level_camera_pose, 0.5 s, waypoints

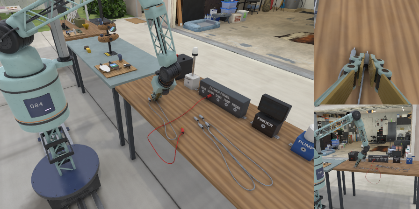R -9 713 1108, -23 81 54, 92 0 39, 11. Base. Camera 742, 0 57 82, 100 0 0
R498678527477581554592500539011 B500500500

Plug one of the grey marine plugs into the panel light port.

R507667526497581559600500506000
